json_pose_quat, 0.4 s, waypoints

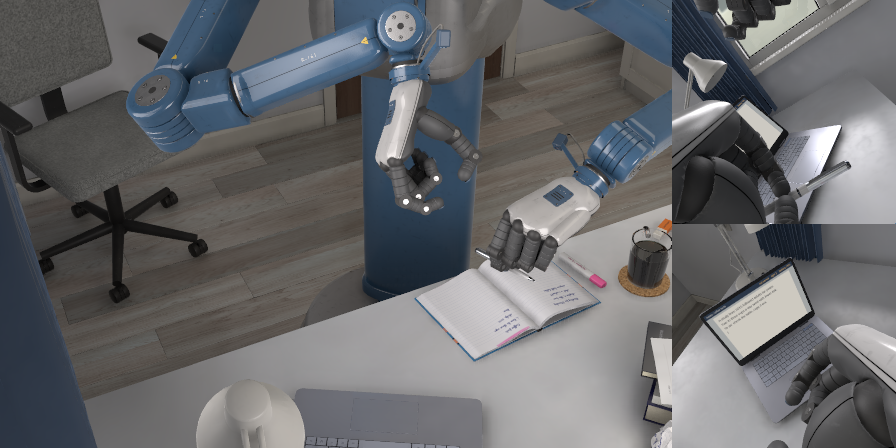R 521 249 376, 8 72 -69, 78 -48 -41, 25, tips 23 34 154, 24 99 157, 9 62 105, -14 58 94, -30 55 84. L 463 335 191, 25 -24 -94, -78 52 -34, 0, tips 26 -55 155, 26 -76 156, 9 -64 89, -14 -61 79, -31 -60 72. Camera 1697 523 1247, -73 -30 -61, -36 93 -3
{"right": {"position": [0.521, 0.249, 0.376], "rotation": [0.338, -0.835, -0.383, -0.203], "gripper": 0.025, "thumb": [0.023, 0.034, 0.154], "index": [0.024, 0.099, 0.157], "middle": [0.009, 0.062, 0.105], "ring": [-0.014, 0.058, 0.094], "little": [-0.030, 0.055, 0.084]}, "left": {"position": [0.463, 0.335, 0.191], "rotation": [0.053, -0.459, 0.871, -0.168], "gripper": 0.000, "thumb": [0.026, -0.055, 0.155], "index": [0.026, -0.076, 0.156], "middle": [0.009, -0.064, 0.089], "ring": [-0.014, -0.061, 0.079], "little": [-0.031, -0.060, 0.072]}}

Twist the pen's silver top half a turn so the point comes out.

{"right": {"index": [0.024, 0.099, 0.156]}, "left": {"position": [0.423, 0.299, 0.121], "rotation": [0.009, -0.287, 0.958, -0.027], "thumb": [0.028, -0.079, 0.143], "index": [0.033, -0.049, 0.132], "ring": [-0.014, -0.061, 0.080], "little": [-0.030, -0.060, 0.072]}}
